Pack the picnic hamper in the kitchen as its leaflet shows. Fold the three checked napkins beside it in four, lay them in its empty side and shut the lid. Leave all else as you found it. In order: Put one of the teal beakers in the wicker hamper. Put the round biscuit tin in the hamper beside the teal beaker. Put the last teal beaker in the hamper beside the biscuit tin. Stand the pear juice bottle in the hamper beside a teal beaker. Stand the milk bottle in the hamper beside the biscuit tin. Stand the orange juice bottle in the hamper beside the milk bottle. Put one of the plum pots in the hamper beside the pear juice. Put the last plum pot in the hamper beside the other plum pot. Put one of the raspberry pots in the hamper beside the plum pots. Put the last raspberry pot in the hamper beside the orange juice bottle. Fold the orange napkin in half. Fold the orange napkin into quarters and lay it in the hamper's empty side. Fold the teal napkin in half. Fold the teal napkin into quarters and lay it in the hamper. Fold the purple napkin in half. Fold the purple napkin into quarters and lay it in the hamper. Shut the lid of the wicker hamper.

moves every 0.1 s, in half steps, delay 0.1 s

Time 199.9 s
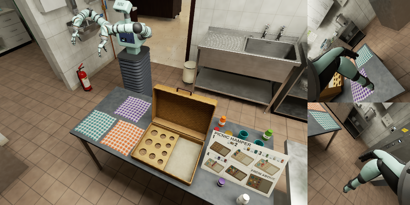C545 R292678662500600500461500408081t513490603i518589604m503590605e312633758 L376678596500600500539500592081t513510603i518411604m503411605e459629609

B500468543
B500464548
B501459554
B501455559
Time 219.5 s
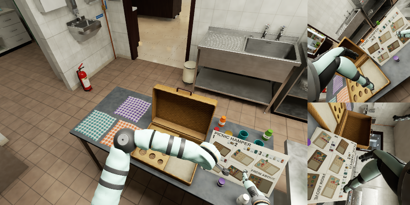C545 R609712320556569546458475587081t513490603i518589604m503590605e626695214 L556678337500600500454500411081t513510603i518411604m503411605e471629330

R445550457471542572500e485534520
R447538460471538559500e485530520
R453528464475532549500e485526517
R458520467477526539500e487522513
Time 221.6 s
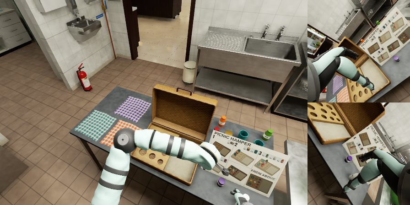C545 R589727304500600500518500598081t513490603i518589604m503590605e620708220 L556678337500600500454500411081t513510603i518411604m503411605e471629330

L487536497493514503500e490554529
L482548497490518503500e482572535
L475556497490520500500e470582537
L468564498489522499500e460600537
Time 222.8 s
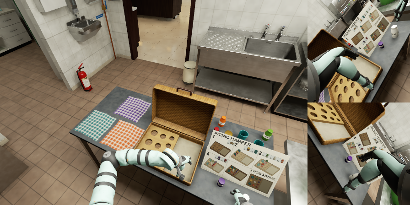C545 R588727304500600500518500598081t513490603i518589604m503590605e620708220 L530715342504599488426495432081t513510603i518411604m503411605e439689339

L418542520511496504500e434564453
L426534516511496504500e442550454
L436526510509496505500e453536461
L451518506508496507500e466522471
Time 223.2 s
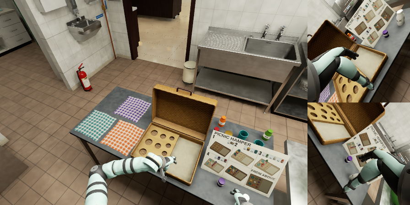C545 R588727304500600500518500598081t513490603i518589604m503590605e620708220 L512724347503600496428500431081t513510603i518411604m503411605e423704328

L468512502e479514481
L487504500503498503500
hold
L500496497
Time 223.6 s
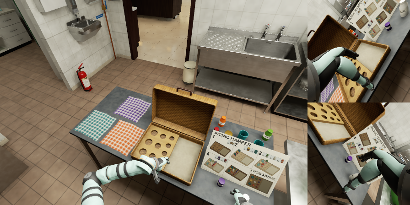C545 R588727304500600500518500598081t513490603i518589604m503590605e620708220 L504728348500600500430500429081t513510603i518411604m503411605e417708324

hold
hold
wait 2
L499494496
hold
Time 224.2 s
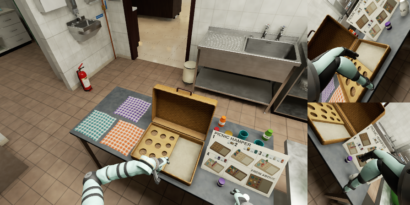C545 R588727304500600500518500598081t513490603i518589604m503590605e620708220 L504728348500600500430500429081t513510603i518411604m503411605e418708324

hold
hold
B500501500
B500504500
B500509500
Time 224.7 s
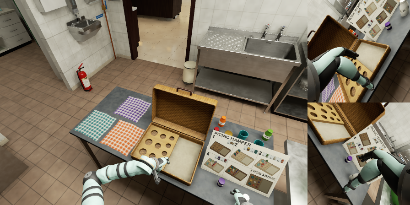C545 R588727304500600500518500598081t513490603i518589604m503590605e620708220 L504727347500600500430500429081t513510603i518411604m503411605e417707324

B500514500
L493498501499500498500 B500518500
B500522500
L496498501 B500526500
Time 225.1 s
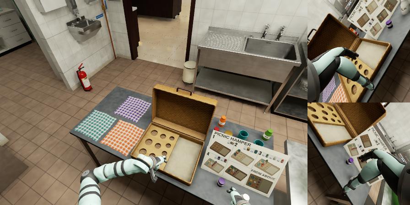C545 R583727306500600500518500598081t513490603i518589604m503590605e614708223 L499727350500600500430500429081t513510603i518411604m503411605e412707327

B500530501
B501534501
B501538500
B500542500
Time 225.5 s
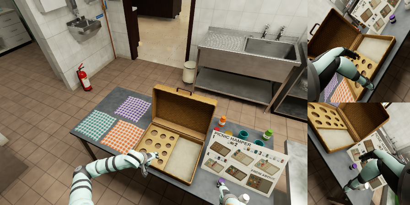C545 R573727312500600500518500598081t513490603i518589604m503590605e603708229 L489727355500600500430500429081t513510603i518411604m503411605e401707333

B500546500
R494496499500500500500 B500550500
B500552501
B501555501
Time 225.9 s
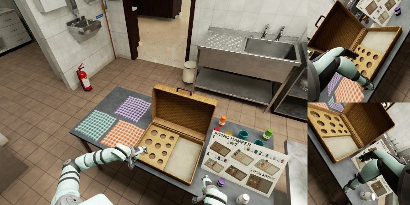C545 R554727322500600500518500598081t513490603i518589604m503590605e585708239 L470727366500600500430500429081t513510603i518411604m503411605e382707342

R499496498 B501558500
B500561500
B500563501
B501565501
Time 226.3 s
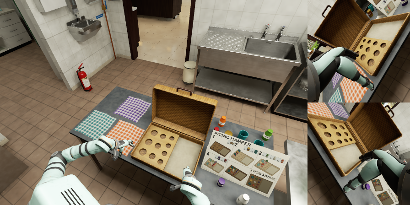C545 R534727333500600500518500598081t513490603i518589604m503590605e562708251 L450727376500600500430500429081t513510603i518411604m503411605e360707354

B501567501
B500569500
B500571500
B501571501
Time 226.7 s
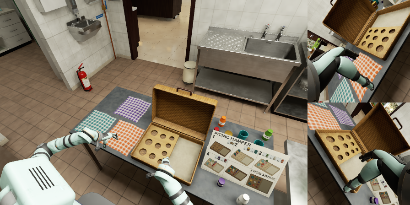C545 R504727348500600500518500598081t513490603i518589604m503590605e536708265 L420727392500600500430500429081t513510603i518411604m503411605e333707368

B501572501
B500573501
B500573500
B501573500
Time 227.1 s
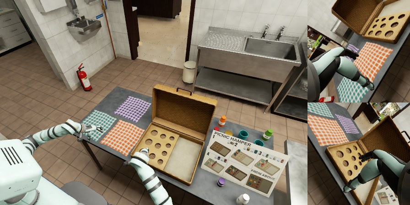C545 R475727364500600500517500598081t513490603i518589604m503590605e507708280 L390727407500600500430500428081t513510603i518411604m503411605e304707382

B501573501
B500574501
B500573500
B501571500
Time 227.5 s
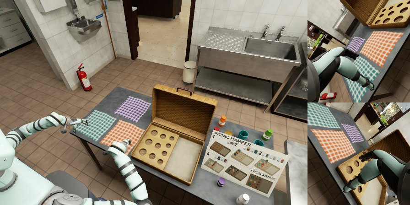C545 R446727379500600500517500599081t513490603i518589604m503590605e478708295 L361727422500600500430500428081t513510603i518411604m503411605e274707397

B501570501
B500568501
B500567501
B501565501
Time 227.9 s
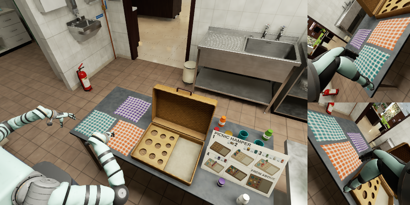C545 R417727393500600500517500599081t513490603i518589604m503590605e450708310 L333727436500600500430500428081t513510603i518411604m503411605e246707412

B501562500
B500560500
B500557501
B501555501
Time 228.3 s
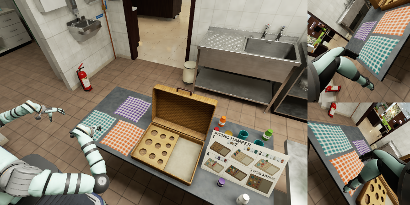C545 R392727406500600500517500599081t513490603i518589604m503590605e425708323 L307727449500600500431500428081t513510603i518411604m503411605e221707424

B501552500
B500548500
B500544500
B500541500
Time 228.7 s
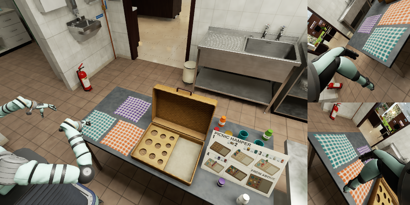C545 R371727417500600500517500599081t513490603i518589604m503590605e404708333 L286727460500600500431500428081t513510603i518411604m503411605e200707435

B500537500
B500533501
B501529501
B501525500
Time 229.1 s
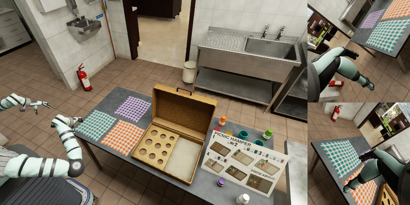C545 R356727425500600500517500599081t513490603i518589604m503590605e389708341 L271727467500600500431500428081t513510603i518411604m503411605e185707442

B500521500
B500517500
B500513500
B500508500
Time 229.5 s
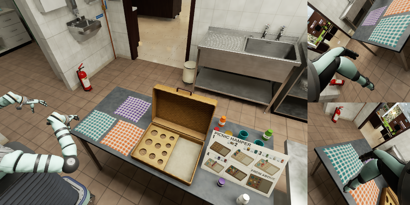C545 R347727429500600500517500599081t513490603i518589604m503590605e380708346 L263727472500600500431500428081t513510603i518411604m503411605e177707447

hold
B500502497
B500506492
B500511485
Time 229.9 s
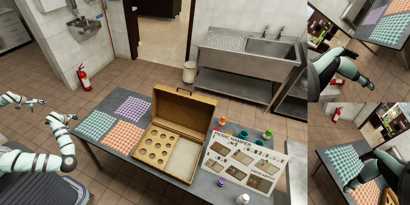C545 R346727430500600500517500599081t513490603i518589604m503590605e378708346 L261727473500600500430500428081t513510603i518411604m503411605e175707448

B500516479
B500521472
B501526466
B501531460
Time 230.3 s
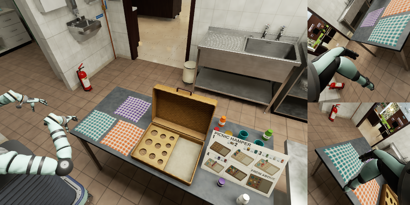C545 R344727427500600500523500597081t513490603i518589604m503590605e371708342 L263727475500600500426500433081t513510603i518411604m503411605e174707456

B502535453
B502539448
B502542443
B503546438
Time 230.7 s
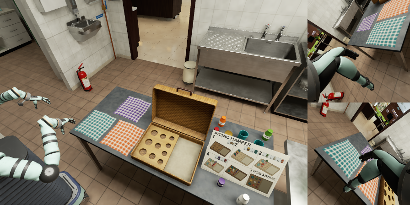C545 R341727422500600500537500593081t513490603i518589604m503590605e355708334 L266727481500600500417500444081t513510603i518411604m503411605e176707475

B503550434
B503552431
B504554427
B504557424
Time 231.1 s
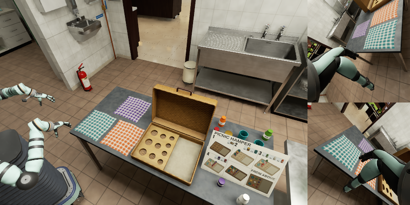C545 R333727415500600500555500584081t513490603i518589604m503590605e330708326 L273727488500600500408500462081t513510603i518411604m503411605e184707500

B504559422
B504560420
B504561419
B505562418
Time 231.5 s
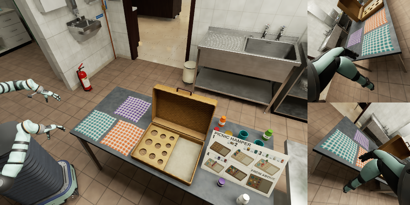C545 R323727409500600500573500568081t513490603i518589604m503590605e299708323 L282727495500600500401500485081t513510603i518411604m503411605e199707528

B505561418
B505561418
B504560419
B504560420
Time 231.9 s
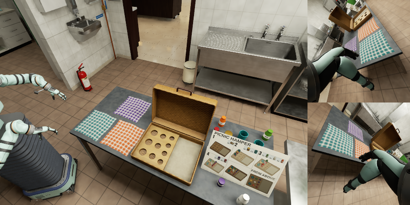C545 R312727406500600500588500547081t513490603i518589604m503590605e266708329 L293727499500600500401500511081t513510603i518411604m503411605e221707552

B504558423
B504556426
B504554429
B503551432
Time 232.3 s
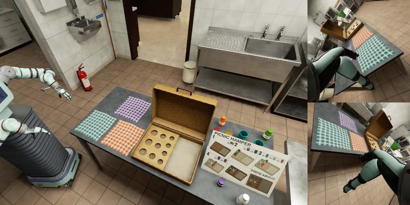C545 R300727406500600500597500525081t513490603i518589604m503590605e238708342 L305727500500600500406500534081t513510603i518411604m503411605e248707569

B503548435
B503545440
B502541445
B502537451
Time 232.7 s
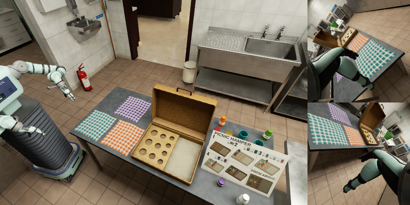C545 R291727408500600500600500505081t513490603i518589604m503590605e217708358 L315727499500600500415500552081t513510603i518411604m503411605e272707578

B501533456
B501528462
B501524468
B501519475
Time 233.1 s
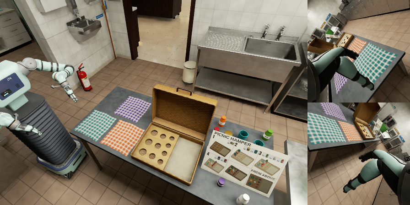C545 R285727410500600500600500491081t513490603i518589604m503590605e204708371 L321727498500600500423500564081t513510603i518411604m503411605e290707581

B500514481
B500509488
hold
B500503499
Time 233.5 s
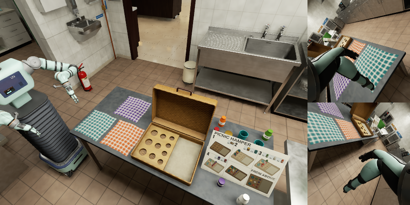C545 R283727411500600500599500485081t513490603i518589604m503590605e199708377 L324727496500600500427500568081t513510603i518411604m503411605e298707582

B500508500
B500514500
B500521500
B500527500
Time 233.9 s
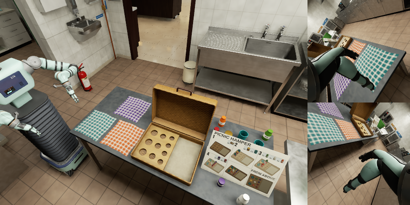C545 R283728412500600500599500484081t513490603i518589604m503590605e201708380 L325727498500600500427500568081t513510603i518411604m503411605e300707585

B500533500
B500539500
B500544500
B500549500
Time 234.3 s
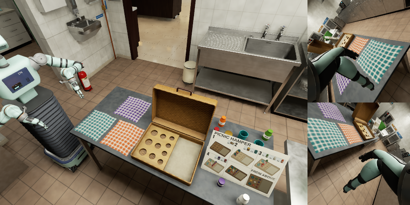C545 R290727427500600500599500485081t513490603i518589604m503590605e207708393 L332727512500600500427500568081t513510603i518411604m503411605e306707598

B500554499
B500558499
B500561500
B500565500
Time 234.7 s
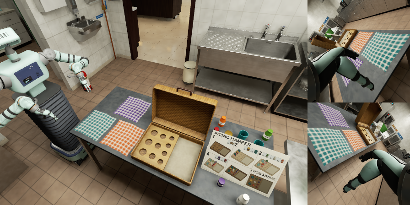C545 R300727447500600500599500484081t513490603i518589604m503590605e217708414 L342727533500600500427500569081t513510603i518411604m503411605e316707619

B500567499
B500569499
B500571500
B500572500
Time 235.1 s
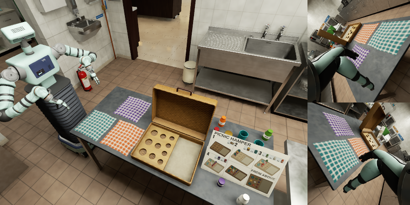C545 R313727474500600500599500484081t513490603i518589604m503590605e230708441 L355727559500600500427500569081t513510603i518411604m503411605e330707646

B500571499
B500571499
B500569500
B500568500
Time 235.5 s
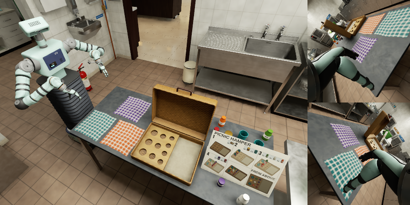C545 R325727500500600500599500484081t513490603i518589604m503590605e244708470 L367727585500600500427500569081t513510603i518411604m503411605e344707674

B500566500
B500563499
B500559499
B500555500
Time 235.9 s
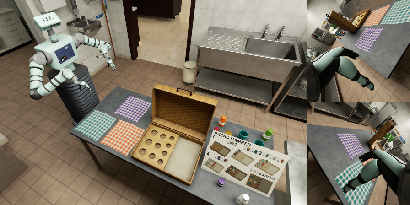C545 R340727530500600500599500484081t513490603i518589604m503590605e257708496 L382727615500600500428500569081t513510603i518411604m503411605e357707701

B500550500
B500546500
B500541500
B500535499
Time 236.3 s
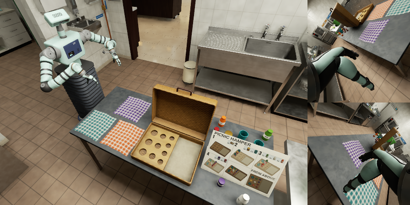C545 R350727550500600500599500484081t513490603i518589604m503590605e267708517 L392727635500600500428500569081t513510603i518411604m503411605e367707721

B500529499
B500523500
B500517500
B500510500
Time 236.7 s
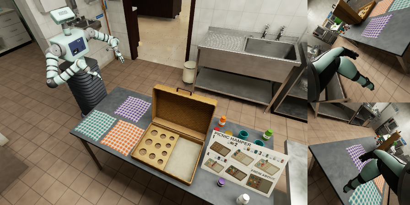C545 R356727562500600500599500484081t513490603i518589604m503590605e272708529 L398727646500600500428500569081t513510603i518411604m503411605e373707733

B500504500
hold
hold
hold
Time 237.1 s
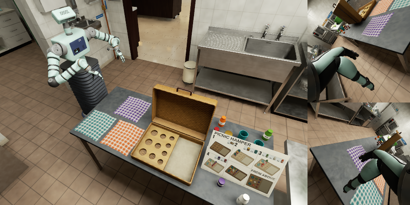C545 R357727565500600500599500484081t513490603i518589604m503590605e274708532 L399727649500600500428500569081t513510603i518411604m503411605e374707735

hold
hold
B500501499
B500505494
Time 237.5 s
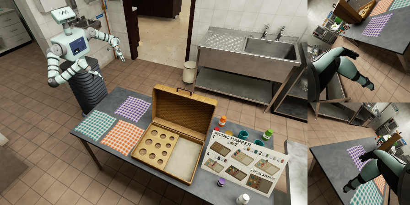C545 R357727564500600500599500484081t513490603i518589604m503590605e274708531 L399727649500600500428500569081t513510603i518411604m503411605e374707736

B500510487
B500515481
B499520475
B499525468
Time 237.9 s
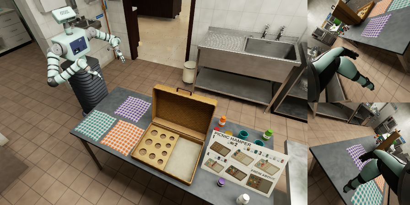C545 R355727565500600500598500480081t513490603i518589604m503590605e271708536 L401727648500600500430500572081t513510603i518411604m503411605e379707736

B500529462
B500534456
B500538451
B501542446
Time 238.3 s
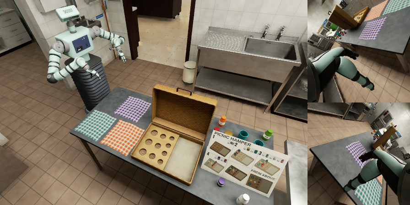C545 R351727568500600500596500471081t513490603i518589604m503590605e264708549 L404727647500600500437500578081t513510603i518411604m503411605e394707736

B501546441
B501550437
B501553433
B501555429
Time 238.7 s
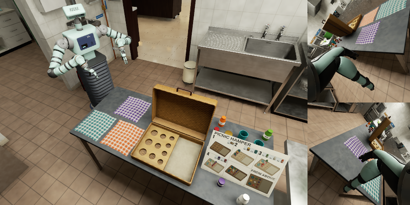C545 R344727576500600500588500452081t513490603i518589604m503590605e255708572 L412727642500600500454500589081t513510603i518411604m503411605e417707732

B501558425
B502560423
B502561421
B502563419
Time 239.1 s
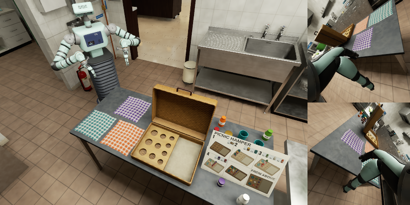C545 R338727586500600500575500433081t513490603i518589604m503590605e250708603 L419727635500600500476500597081t513510603i518411604m503411605e444707721

B503564418
B503564418
B502564418
B502564417
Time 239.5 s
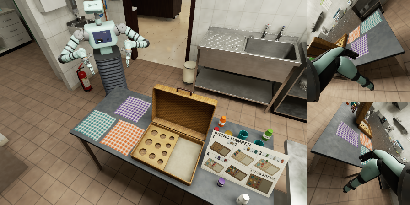C545 R334727599500600500556500417081t513490603i518589604m503590605e253708637 L425727626500600500501500600081t513510603i518411604m503411605e471707703

B502563419
B502562421
B502560423
B502558425
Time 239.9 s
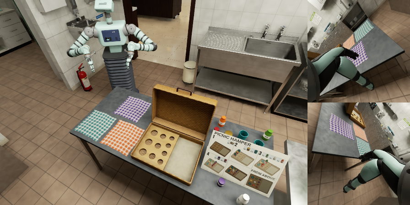C545 R333727612500600500533500406081t513490603i518589604m503590605e265708669 L428727615500600500526500597081t513510603i518411604m503411605e492707678

B502556428
B501554431
B501551435
B501547440
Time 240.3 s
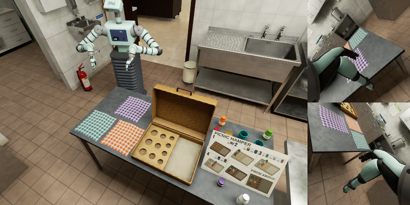C545 R335727623500600500511500401081t513490603i518589604m503590605e281708694 L429727605500600500547500588081t513510603i518411604m503411605e505707652

B501543445
B500539450
B500535455
B500531460
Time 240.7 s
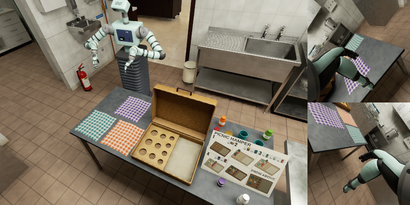C545 R339727631500600500493500400081t513490603i518589604m503590605e298708711 L428728597500600500562500579081t513510603i518411604m503411605e511707631

B500526467
B500521473
B500516479
B500511486
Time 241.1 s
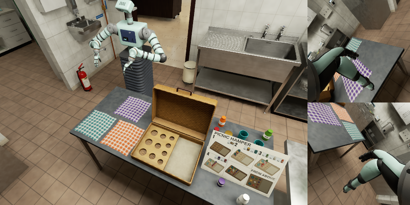C545 R342727636500600500483500402081t513490603i518589604m503590605e309708720 L426727593500600500570500572081t513510603i518411604m503411605e512707617

B500506492
hold
B500503500
B500507501
